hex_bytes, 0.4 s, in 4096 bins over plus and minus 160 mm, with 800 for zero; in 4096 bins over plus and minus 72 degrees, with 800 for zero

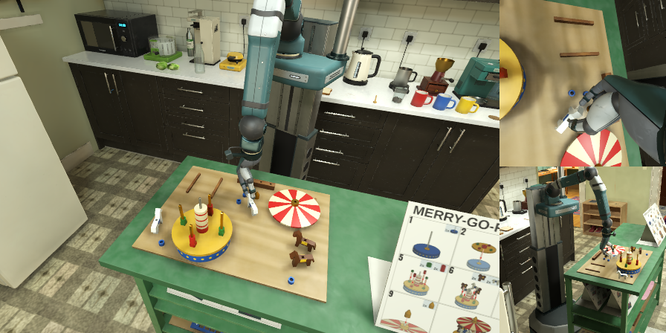R 29 584 625, 25 82 -51, -31 57 76, 21, tips 15 22 124, 16 72 125, 6 44 74. Base. Camera 1543, 3 60 80, 100 -5 0

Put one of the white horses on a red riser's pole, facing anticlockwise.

800800800800800800D937FE8408007F47BA800800800800800800800
